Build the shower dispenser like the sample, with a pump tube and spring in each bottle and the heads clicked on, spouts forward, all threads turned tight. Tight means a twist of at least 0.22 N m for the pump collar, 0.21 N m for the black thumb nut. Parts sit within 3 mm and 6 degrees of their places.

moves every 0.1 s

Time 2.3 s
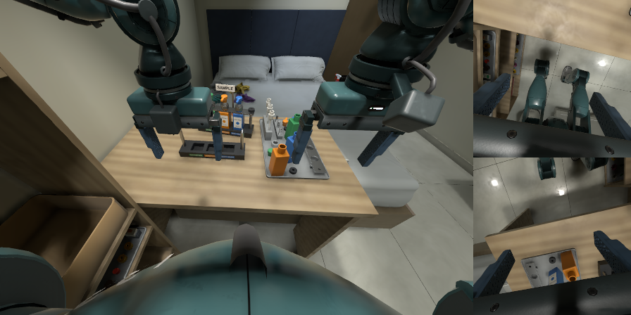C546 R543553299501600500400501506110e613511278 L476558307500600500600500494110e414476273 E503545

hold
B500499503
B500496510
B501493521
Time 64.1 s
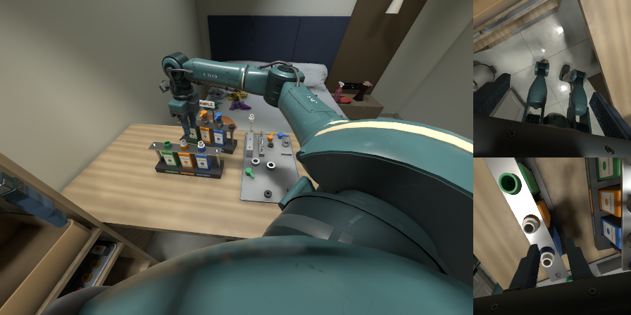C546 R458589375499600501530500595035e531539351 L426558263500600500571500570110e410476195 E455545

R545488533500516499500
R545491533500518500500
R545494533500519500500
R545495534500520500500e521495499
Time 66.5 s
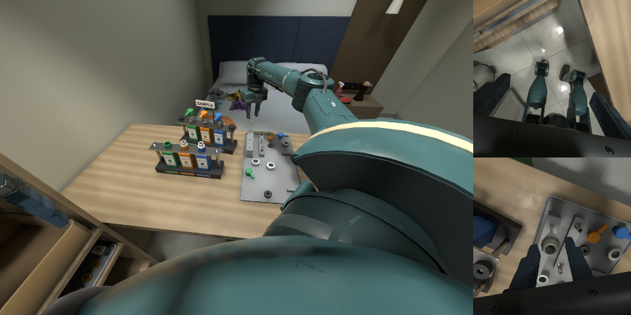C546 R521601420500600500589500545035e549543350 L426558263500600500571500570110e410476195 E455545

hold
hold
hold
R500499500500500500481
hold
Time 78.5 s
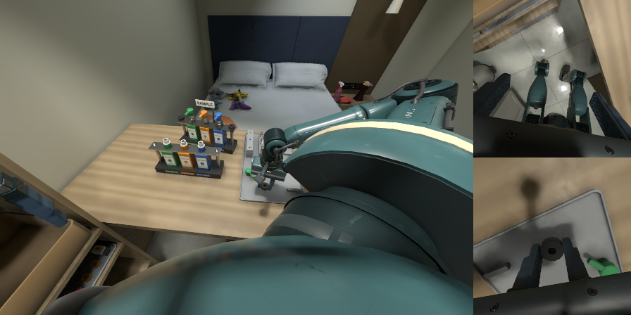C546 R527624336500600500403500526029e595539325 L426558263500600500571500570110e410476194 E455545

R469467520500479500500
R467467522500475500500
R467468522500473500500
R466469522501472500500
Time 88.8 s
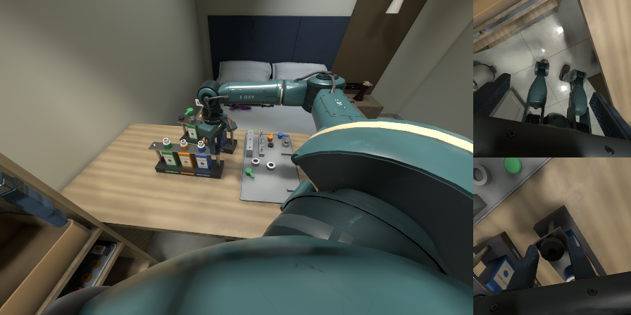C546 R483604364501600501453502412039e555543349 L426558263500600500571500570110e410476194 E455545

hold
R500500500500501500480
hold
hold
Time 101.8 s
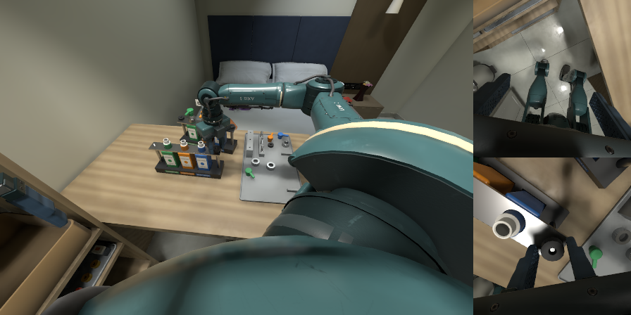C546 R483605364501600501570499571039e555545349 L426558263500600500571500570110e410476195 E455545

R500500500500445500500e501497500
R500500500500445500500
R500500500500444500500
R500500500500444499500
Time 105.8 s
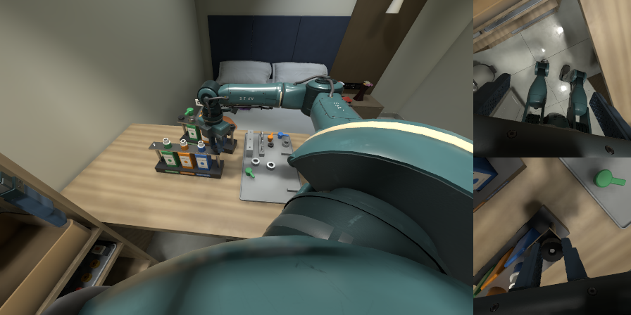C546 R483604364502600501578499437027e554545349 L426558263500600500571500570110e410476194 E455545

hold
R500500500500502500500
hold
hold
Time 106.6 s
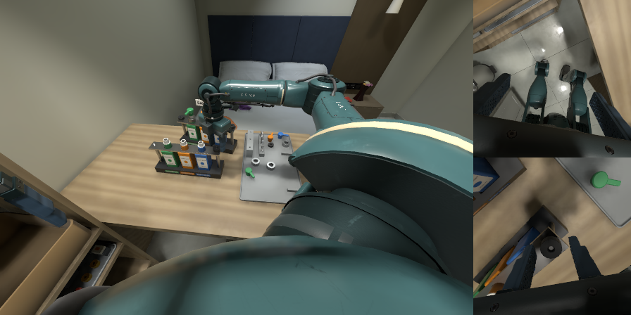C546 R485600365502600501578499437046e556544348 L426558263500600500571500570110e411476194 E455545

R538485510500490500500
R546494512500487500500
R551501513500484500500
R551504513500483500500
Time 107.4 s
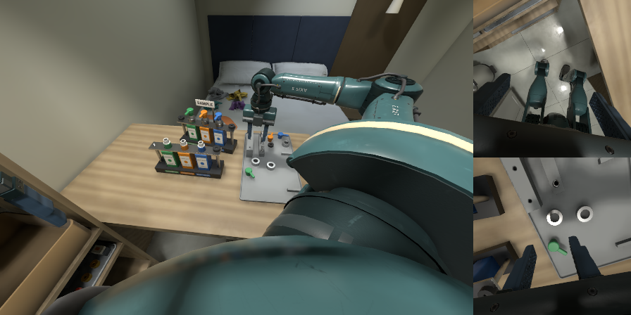C546 R525599374501600500598499479046e586540333 L426558263500600500571500570110e410476194 E455545

R550510513501480500500
R549511513500479500500
R549511513500479500500
R549512512500480499500e515498484
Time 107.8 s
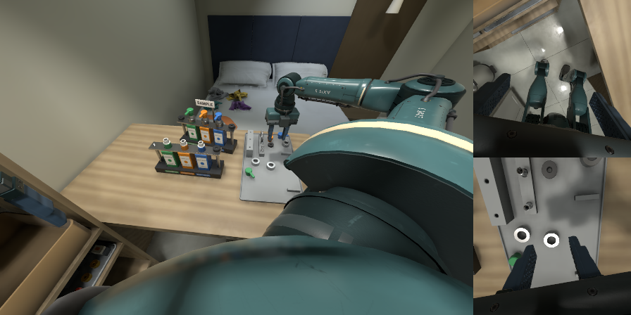C546 R546604379500600500600500509046e595537325 L426558263500600500571500570110e410476194 E455545

R549513512501481499500e513500486
R549513513501482500500
R550514513500483500500
R548515512500485500500
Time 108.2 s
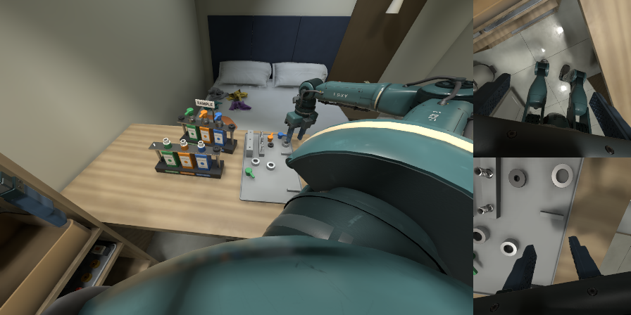C546 R564609384500600500595500531046e599537320 L426558264500600500571500570110e410476194 E455545

R543515511500488500500
R536515509501492499500
R523513506501495499500
R511510503
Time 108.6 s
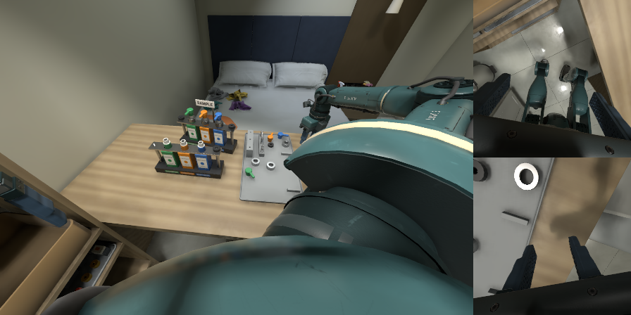C546 R582616388500600500589500546046e599537319 L426558263500600500571500570110e410476194 E455545

R503506501
hold
hold
hold
B499499504
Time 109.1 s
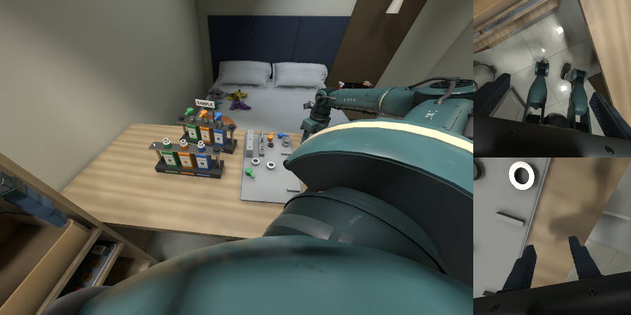C546 R583617388500600500588499547046e599537320 L426558263500600500571500570110e410476194 E455545

B496496517
B491492535
B487488551
B484485561
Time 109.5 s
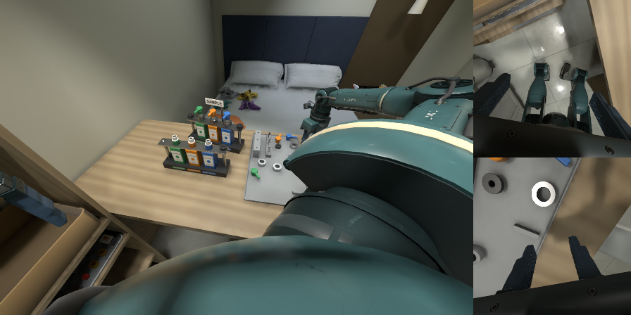C546 R583617388500600500589499547046e598537322 L426558263500600500571500570110e412476192 E455545

B484484564
B485485561
B487487552
B490491538
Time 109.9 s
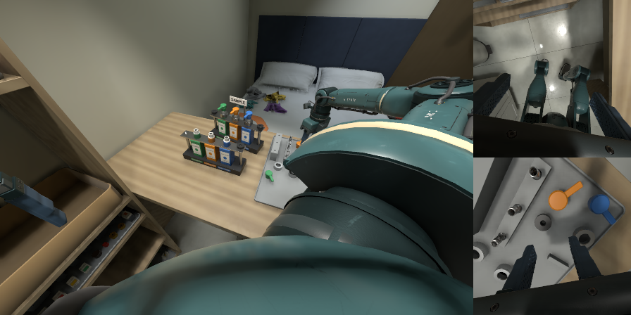C546 R583617388500600500589499547046e598537321 L426558263500600500571500570110e412476193 E455545

B495495521
hold
hold
hold
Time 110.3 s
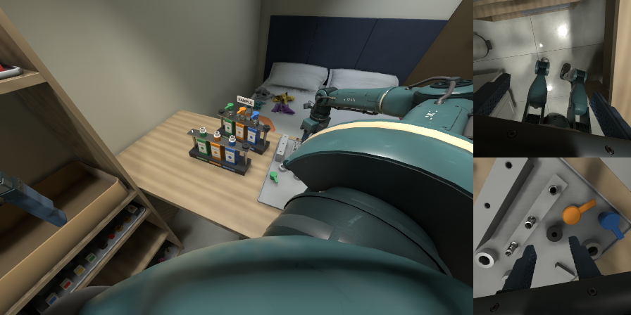C546 R583617388501600500589499546046e599537320 L426558263500600500571500570110e410476194 E455545

hold
hold
hold
R500496500
R501495499
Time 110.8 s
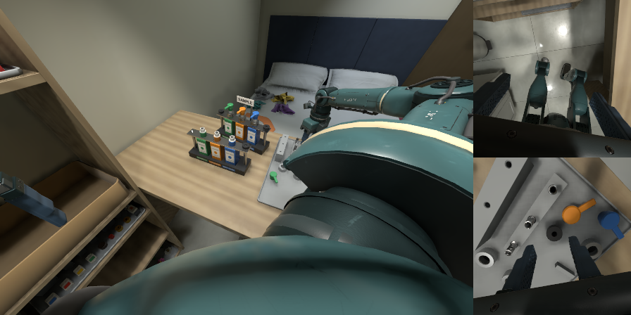C546 R583617388500600501589499547046e599537320 L426558263500600500571500570110e410476194 E455545

R501508499
R501524499
R500525500
R501517500
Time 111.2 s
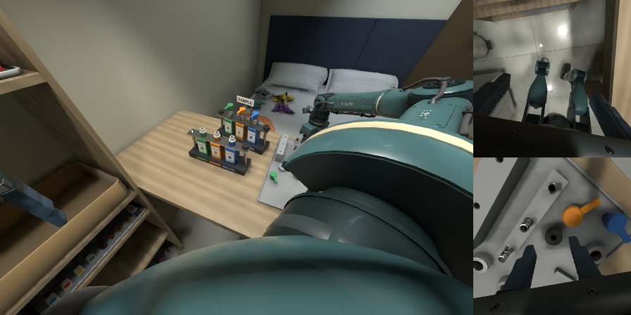C546 R583623388501600500589499546046e598537321 L426558263500600500571500570110e410476194 E455545

R500508499
hold
hold
hold
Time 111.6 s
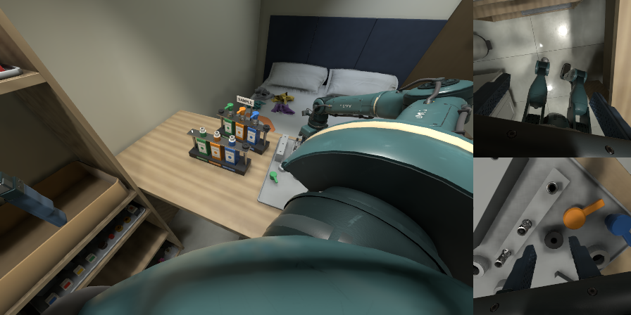C546 R583625388500600501589499547046e597537322 L426558263500600500571500570110e410476194 E455545

R502507499499500501500
R504514499
R503517499
R500516500
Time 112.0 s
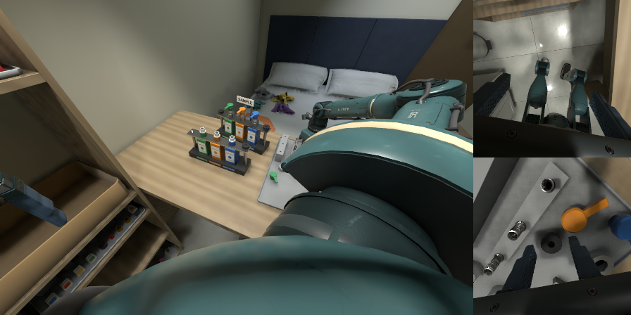C546 R584631387499600500588501547046e596538324 L426558263500600500571500570110e410476194 E455545

R500513500
R500510500
hold
hold
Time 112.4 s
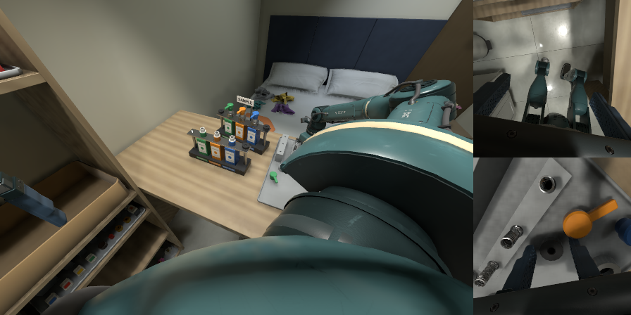C546 R584634387500600500588501547046e595539325 L426558263500600500571500570110e410476194 E455545

hold
R500500500500500500479
hold
hold
hold
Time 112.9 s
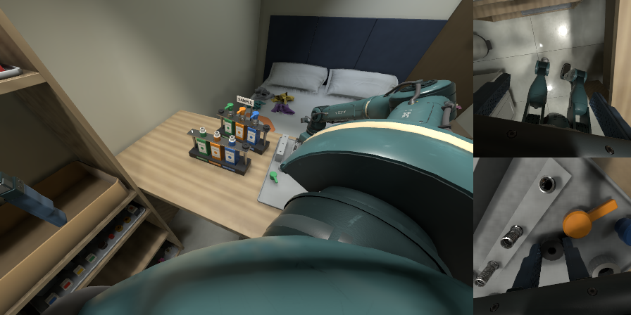C546 R584634387500600500589501547029e595539325 L426558263500600500571500570110e410476194 E455545

hold
hold
R500497500500500500495
R500492500
R500480500
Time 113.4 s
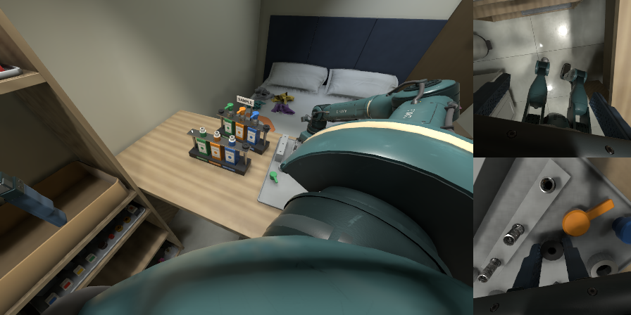C546 R584632387500600500588501547029e595539325 L426558263500600500571500570110e410476194 E455545

R500464500
R499451500500495500500
R497446499500488500500e512496485
R487448500500481500500e507498490
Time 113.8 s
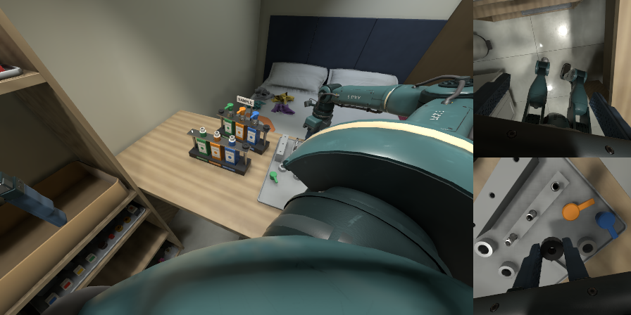C546 R583611387499600500583500556029e600536318 L426558264500600500571500570110e410476195 E455545

R473457501499477500500e500501500
R460465502499474499500
R452471503500471500500
R450476502500469500500
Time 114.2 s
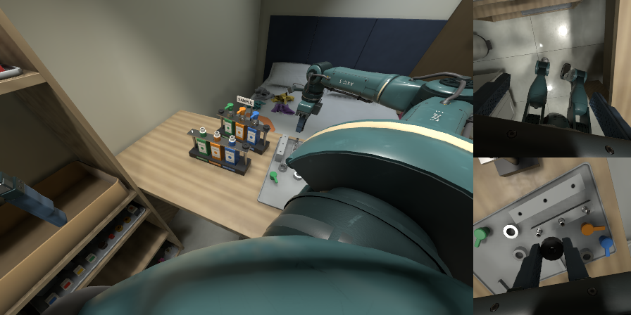C546 R566596388500600499554500584029e598536321 L426558263500600500571500570110e410476194 E455545

R448478502500466500500
R448482502500465500500
R447484502500464500500
R446485502500463500500
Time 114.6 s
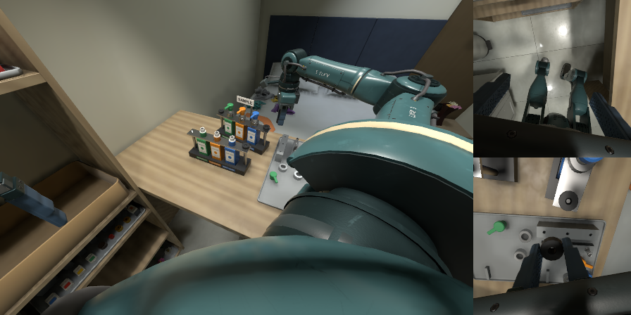C546 R544589389501600499504501600029e590538330 L426558263500600500571500570110e410476194 E455545

R448487503500464500500
R449488503500464501500
R449489502501463501500
R448491502501463500500
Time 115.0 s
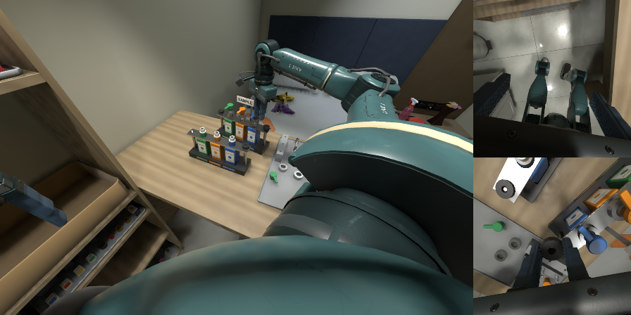C546 R524584391500600500458500591029e577540340 L426558263500600500571500570110e410476194 E455545

R447492502501463500500e462499520
R447492503500464500500e459497518
R447493502500464500500e456497516
R446495502501464500500
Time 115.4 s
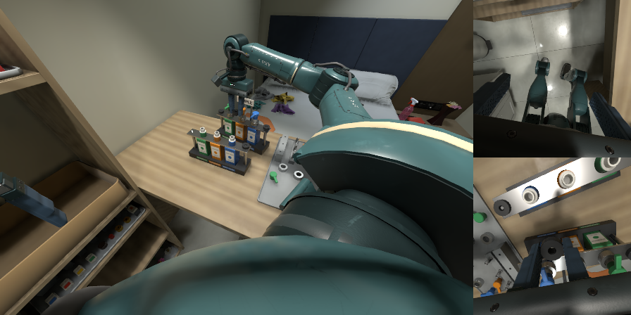C546 R499581392501600500414501550029e559540348 L426558263500600500571500570110e410476194 E455545

R444496503501465501500
R444498503501467500500
R445500502501469500500
R445504502501471500500
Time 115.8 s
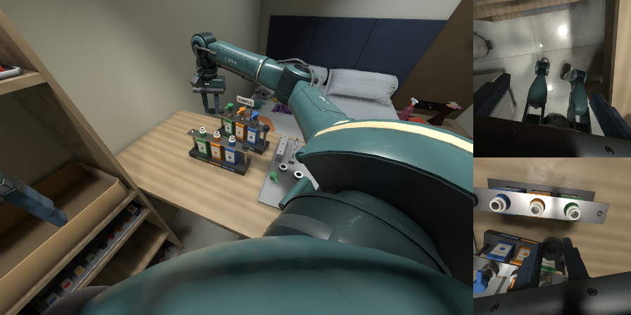C546 R478580393501600500400501510029e537539351 L426558263500600500571500570110e410476194 E455545

R445507503500474501500
R450513502500478501500
R459519502501483500500
R473521502501488500500
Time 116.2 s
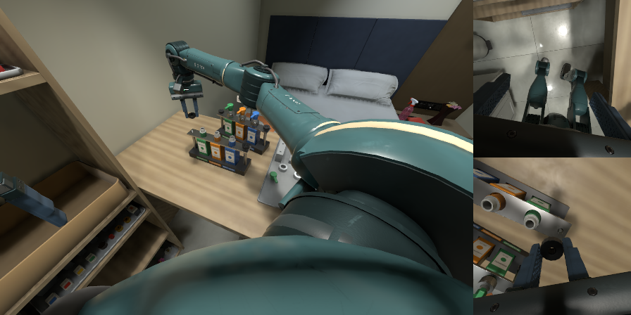C546 R455586395501600500403501474029e514539347 L426558263500600500571500570110e410476194 E455545

R487518501
R497512501
R500505500
R500501500
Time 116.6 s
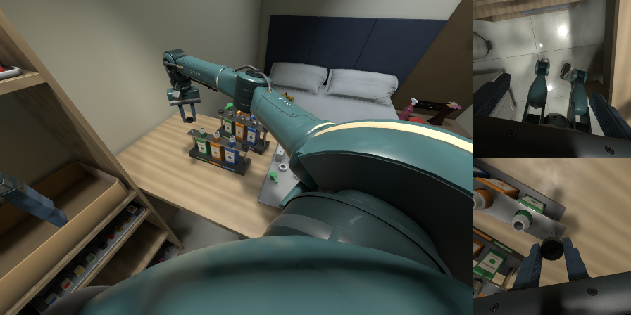C546 R453590395500600501404501472029e509541346 L426558263500600500571500570110e410476194 E455545

hold
hold
R500506502
R499512504499500500500
R498518504498500499500
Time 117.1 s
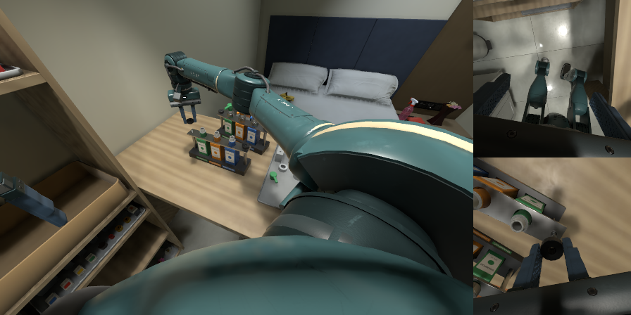C546 R453592396500600500404501472029e508541345 L426558263500600500571500570110e410476194 E455545

R498519503
R499518502
R500514501500498500500
R500510500500492500500
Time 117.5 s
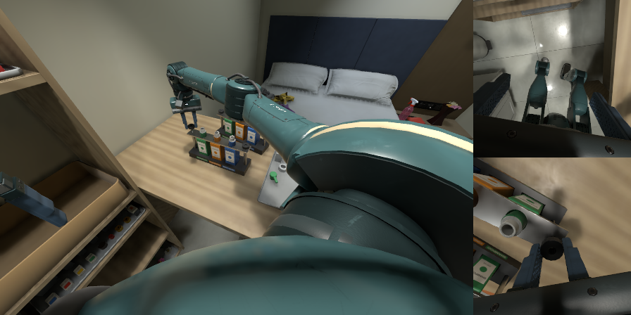C546 R453600397501600499404501472029e504544343 L426558263500600500571500570110e410476194 E455545

R499506500500485500500
R500504500500481500500
R500503500500482501500
R500504500500488501500
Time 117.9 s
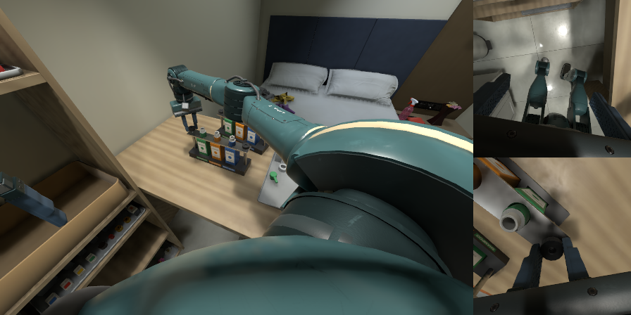C546 R453602397502600499413501451029e503545343 L426558263500600500571500570110e410476194 E455545

R500505500500499500500
R501504500500522499500
R501503501500543499500
R501503501500553499500
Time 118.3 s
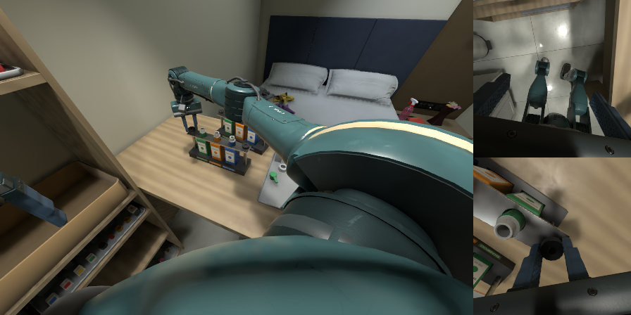C546 R452603397501600499404500473029e503546343 L426558264500600500571500570110e410476195 E455545

R501503501500554499500
R501503500500555498500
R501503500500555498500
R501503500500556498500
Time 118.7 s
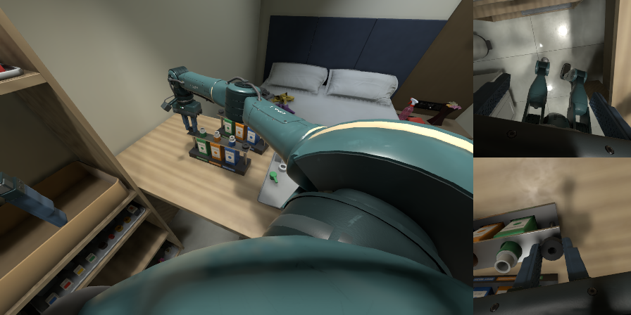C546 R452603397501600499413501549029e504546344 L426558264500600500571500570110e410476195 E455545

R501503500499555499500
R501503500499555499500
R501503500499556498500
R501503500500555498500
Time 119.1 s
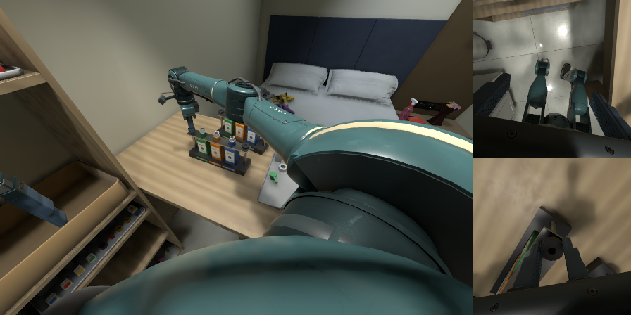C546 R452603397501600499474501597029e504546343 L426558264500600500571500570110e410476195 E455545

R501503500500555498500
R501503500500556499500
R501503501500556499500
R501503501499555499500
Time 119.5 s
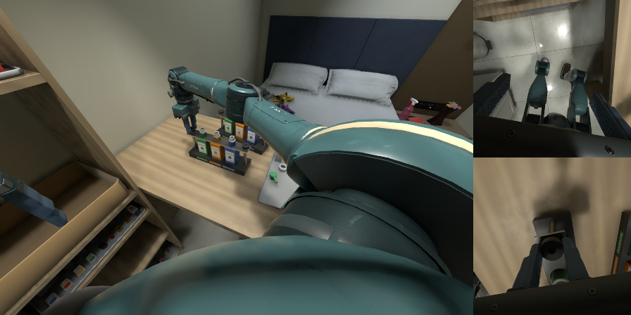C546 R452603397501600499542500591029e504546344 L426558264500600500571500570110e410476195 E455545

R501503501500555498500
R501503501500555498500
R501503501500555499500
R501503501500555499500
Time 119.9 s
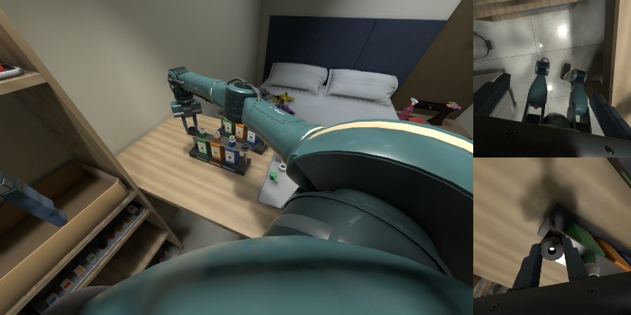C546 R452603397501600499597499524029e504546343 L426558264500600500571500570110e410476195 E455545

R501503501500556498500
R501503501500556498500
R501503501500555498500
R501503501500555499500
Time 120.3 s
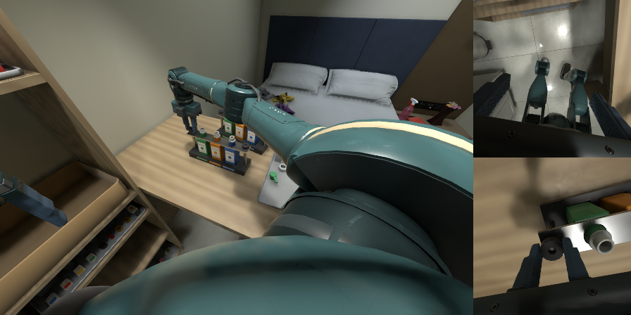C546 R452603397501600499585499447029e503546343 L426558264500600500571500570110e410476195 E455545

R501503501500555498500
R501503501499555498500
R501503501499555499500
R501503501500555499500
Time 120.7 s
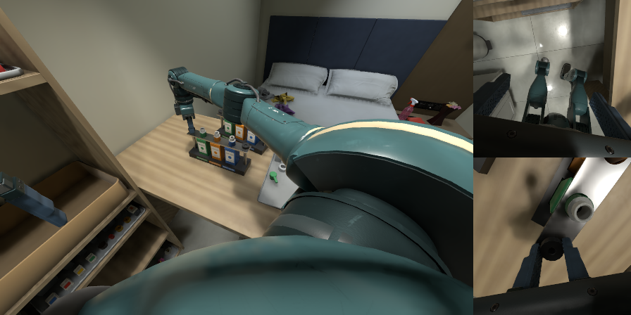C546 R452603397501600499522499403029e503547343 L426558264500600500571500570110e410476195 E455545

R501503501500552499500
R501503500499534499500
hold
hold
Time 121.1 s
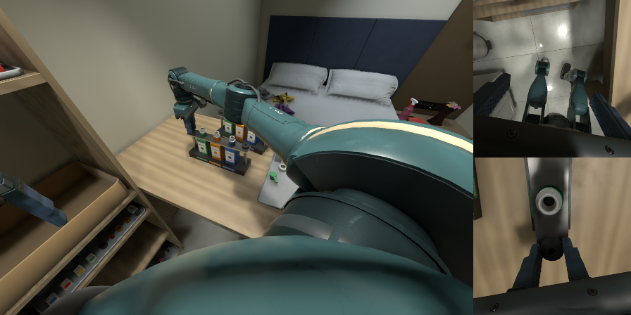C546 R452603397501600499474499403029e503547343 L426558264500600500571500570110e410476195 E455545

hold
R501503500500501499510
hold
hold
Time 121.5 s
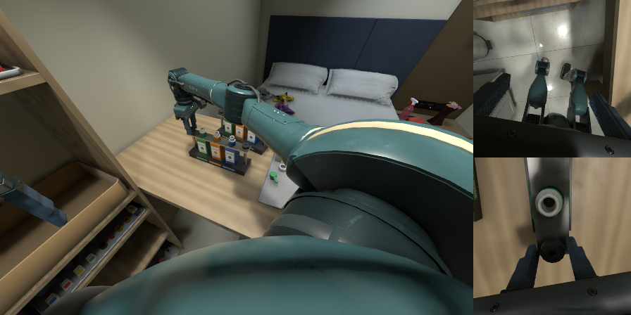C546 R453604397502600499474500404039e503547343 L426558263500600500571500570110e410476194 E455545

hold
R500499500500489501500
R500499500500468501500
R500500500500453501500
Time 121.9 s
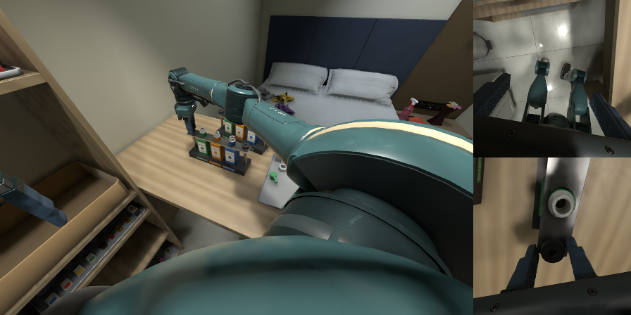C546 R453604397501600499503499400039e504547343 L426558263500600500571500570110e410476194 E455545

R500500500500448501500
R500500500500447501500
R500499500500447500500
R500499500500447500500
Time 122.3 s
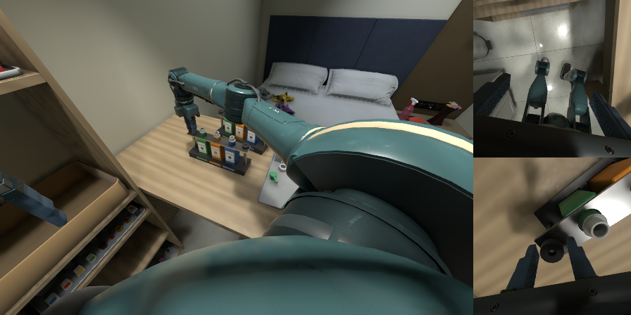C546 R453604397502600499573498431039e503547343 L426558263500600500571500570110e410476194 E455545

R500500500500447501500
R500500501500447501500
R500500501500447501500
R499500500500448501500
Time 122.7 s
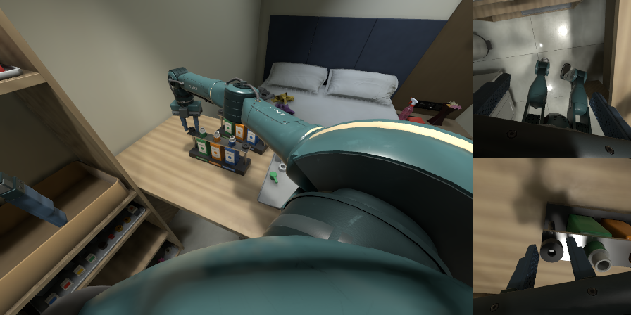C546 R453604397502600499600498502039e503546343 L426558263500600500571500570110e410476194 E455545

R500500500500447501500
R500499500500447501500
R500499500500447501500
R500500500500447501500
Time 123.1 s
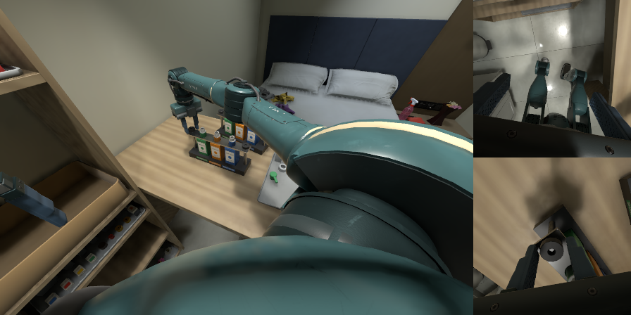C546 R453604397501600499570500571039e503546343 L426558263500600500571500570110e410476194 E455545

R500500500500448501500
R500500500500447501500
R500500500500447501500
R500500500500447501500
